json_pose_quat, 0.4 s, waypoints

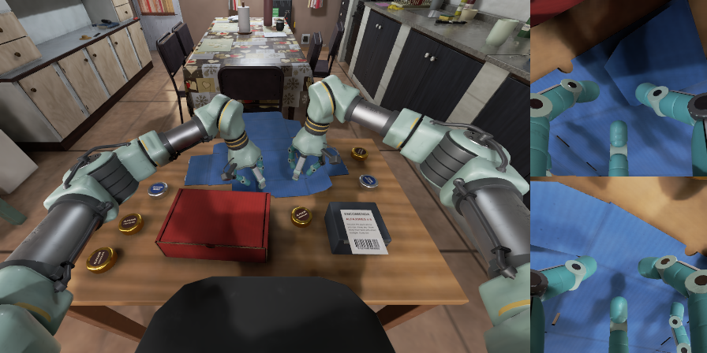R 585 -105 60, -1 16 -99, -8 98 16, 43, tips 0 -31 148, 25 14 147, -24 14 147. L 574 30 31, 2 -27 -96, -7 96 -27, 39, tips 0 26 146, 25 -14 147, -25 -14 147. Base. Head 0 45. Camera 108 1 517, 70 0 -71, 0 -100 0
{"right": {"position": [0.585, -0.105, 0.060], "rotation": [0.000, 0.040, -0.996, -0.078], "gripper": 0.043, "thumb": [0.000, -0.031, 0.148], "index": [0.025, 0.014, 0.147], "middle": [-0.024, 0.014, 0.147]}, "left": {"position": [0.574, 0.030, 0.031], "rotation": [0.006, -0.039, 0.990, -0.139], "gripper": 0.039, "thumb": [0.000, 0.026, 0.146], "index": [0.025, -0.014, 0.147], "middle": [-0.025, -0.014, 0.147]}, "base": [0.000, 0.000, 0.000], "head": [0.001, 0.785]}

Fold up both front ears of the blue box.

{"right": {"position": [0.590, -0.180, 0.075], "rotation": [0.003, 0.040, -0.988, -0.147], "gripper": 0.042, "thumb": [0.000, -0.029, 0.147], "middle": [-0.025, 0.014, 0.147]}, "left": {"position": [0.574, 0.030, 0.029], "rotation": [0.007, -0.038, 0.989, -0.141], "gripper": 0.042, "thumb": [0.000, 0.030, 0.148]}}
